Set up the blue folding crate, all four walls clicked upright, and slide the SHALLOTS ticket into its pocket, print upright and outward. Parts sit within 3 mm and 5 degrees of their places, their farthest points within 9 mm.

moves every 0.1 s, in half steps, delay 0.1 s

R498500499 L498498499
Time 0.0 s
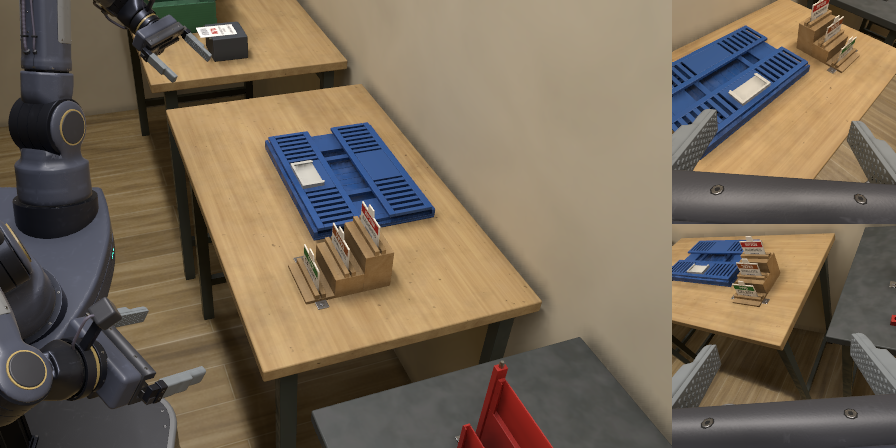C538 R455678412554547569572517432110e381607421 L428687626575550457449503414110e371608592

R498494499 L498494499
R498480499e499482502 L498480499e500482500
R497464501e500464500 L500466500e502466501
R497460501e501458498 L499460502e501458503
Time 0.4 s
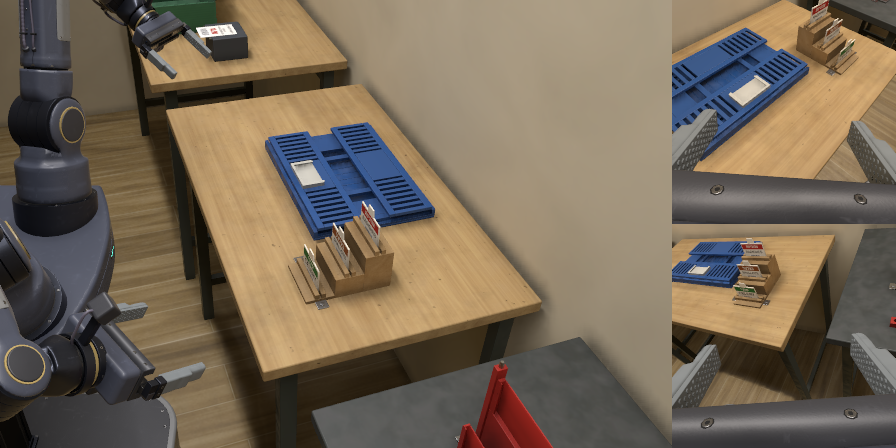C538 R454674412554547569572517432110e381603421 L428683626575550457449503414110e371605591

R500466500e502462497 L497466501e501464503
R500480500e501478498 L498480499e501478503
hold
hold
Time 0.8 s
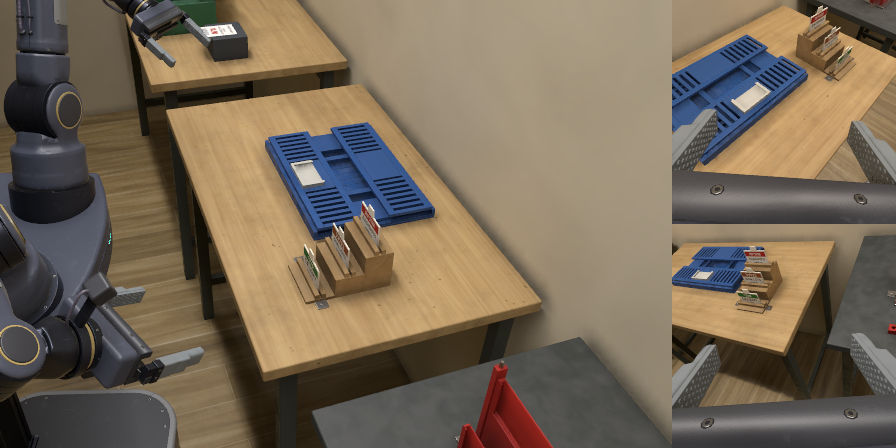C538 R455669412554547569572517432110e381598421 L428678625575550457449503414110e371599592

R498498499
L497498501
hold
B504502500
B515508500
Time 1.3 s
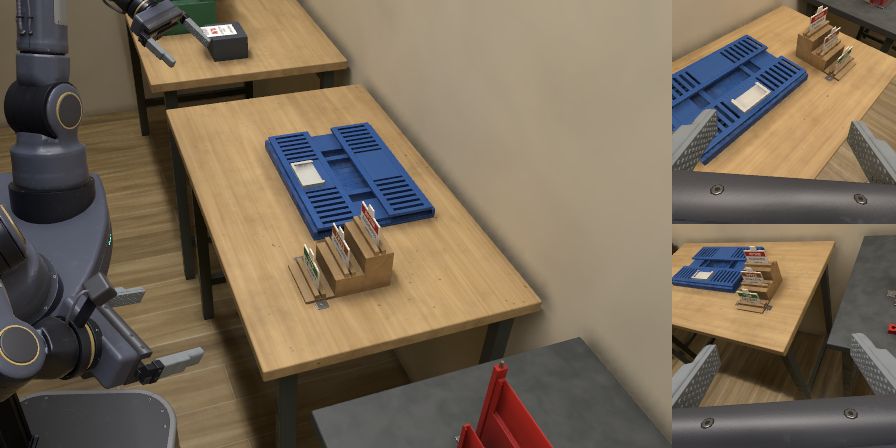C538 R455669412554547569572517432110e382598421 L428678626575550457449503414110e371600592

B528515501
B540521501
B547525501
B549525501
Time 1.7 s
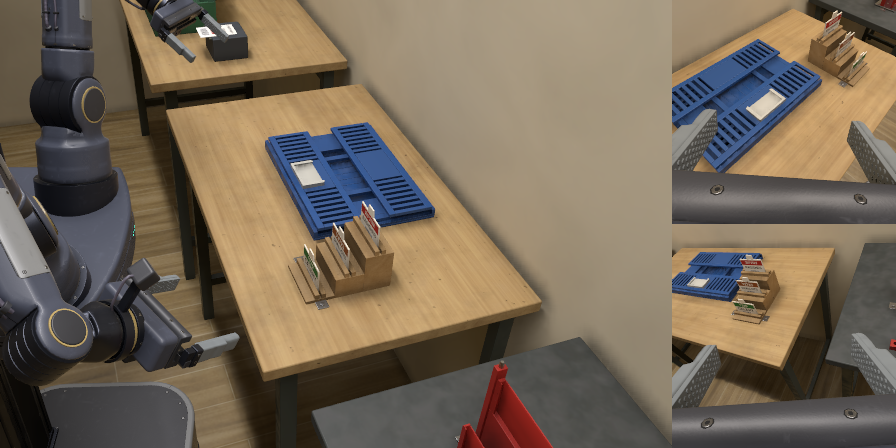C538 R471669422554547569572517432110e397598431 L443678636575550457449503414110e386600602

B546524501
B539520500
B527514500
B513507501
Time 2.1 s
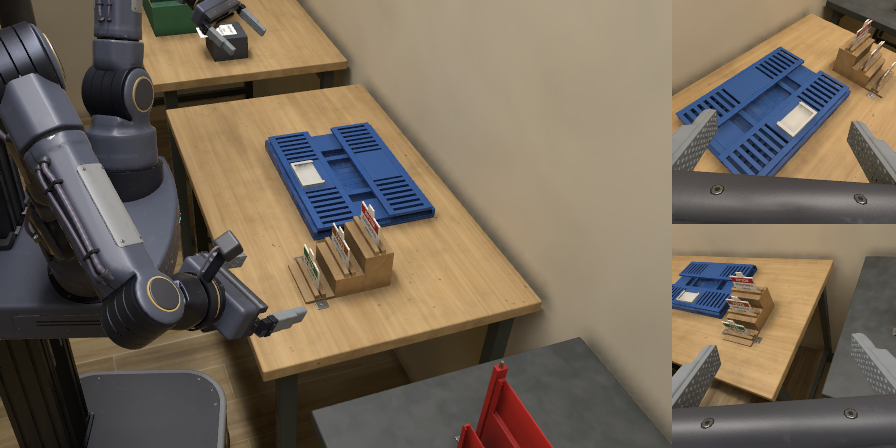C538 R488669433554548569572517433110e414598441 L460679646575550457449503414110e403600612

hold
hold
hold
hold
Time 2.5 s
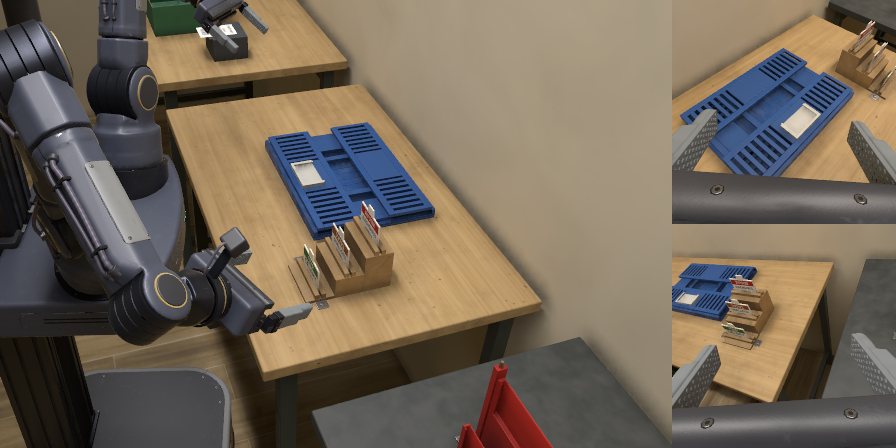C538 R487669432554547570572517433110e415598441 L459678646575550457449503414110e403599612

hold
hold
hold
L508508495500498504494
L521518489500498512479
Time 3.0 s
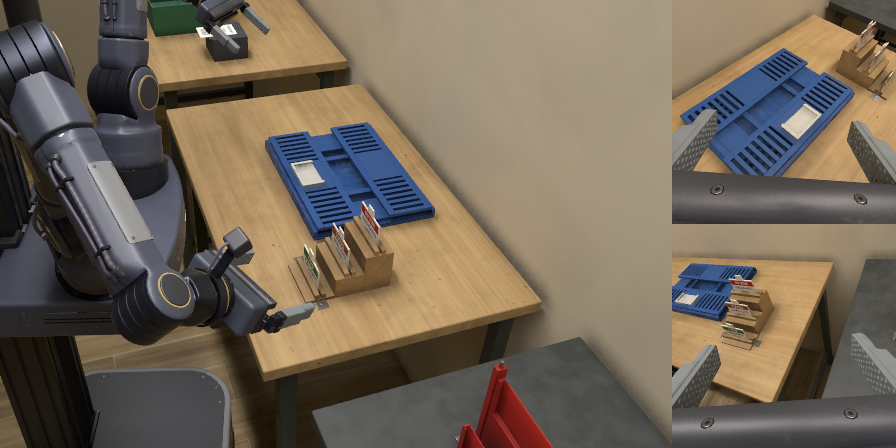C538 R488669433554547570572517433110e415598441 L460679646575550458449503414110e403600612

L538534481499496521500
L551546475499494528463
L558552472500492531500
L561556470500492533467
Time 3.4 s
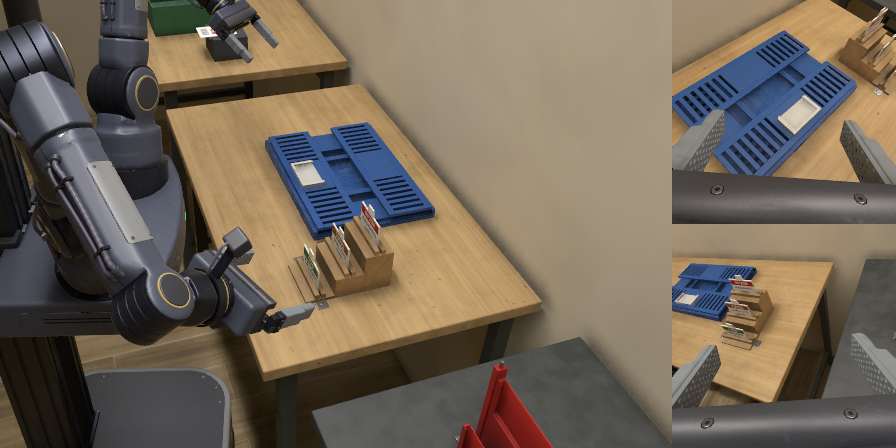C538 R488669433554547570572517433110e415598441 L470687642567562459453493412083e405600613

L561556470500492533500
L560554472500492533480
L560556469499492535500
L560554469500492533482
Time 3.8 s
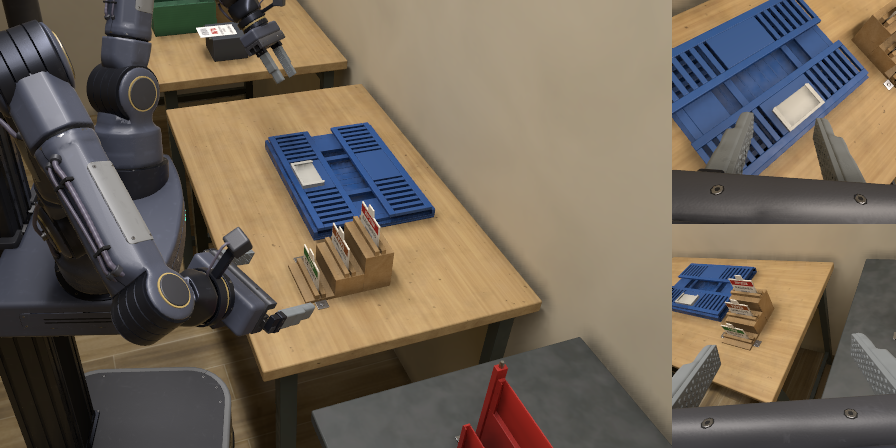C538 R488669433554547570572517433110e415598441 L484700635551577462461481410041e414603617

L560554469500490533500
L559552471499490532483
L557554470499492532500
L557560470499492535489
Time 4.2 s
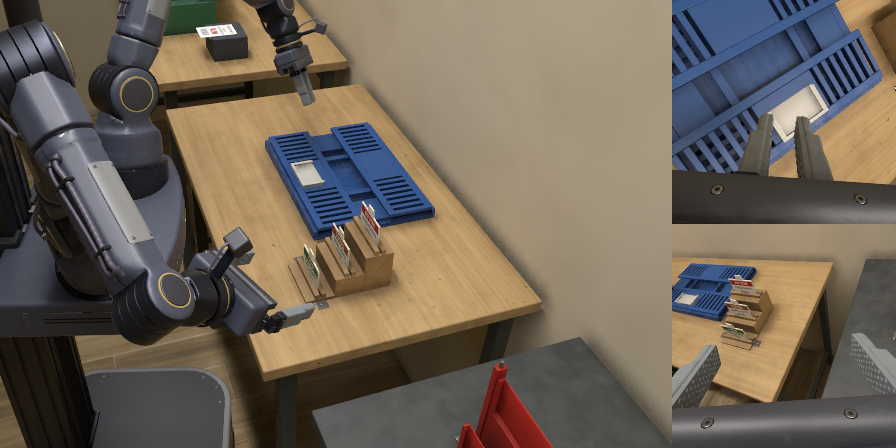C538 R488669433554547570572517433110e415598441 L497712629532588464473472408010e431610620

L554564470500492533500
L551568471499492532500
L544574476498492529500
L536574480500492526500
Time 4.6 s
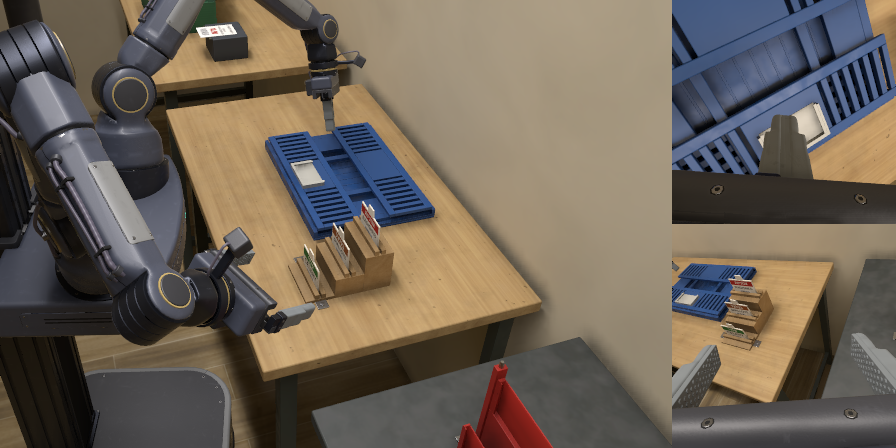C538 R488669433554548569572517433110e415598442 L510727623510593464486465407000e452624618

L526558485500494519500
L514534492501498510500
L505514496
L501502498500500500500
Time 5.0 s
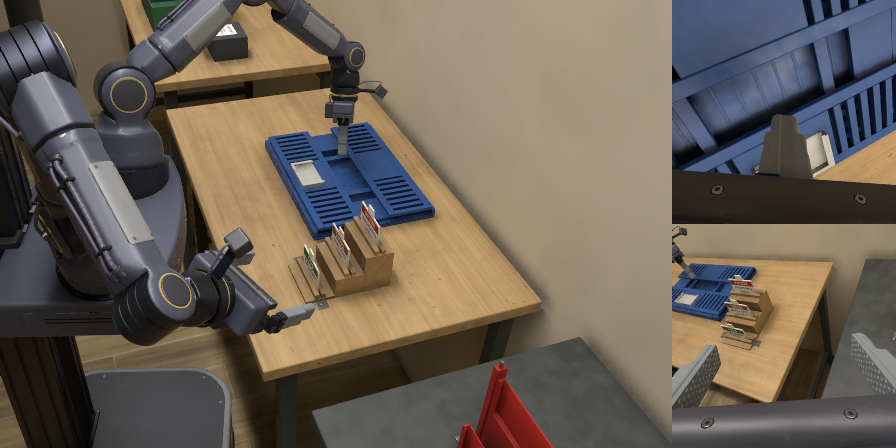C538 R488669433554547570572517433110e415598442 L515739620499593464493464407000e461633617

hold
hold
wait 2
L496498500
hold
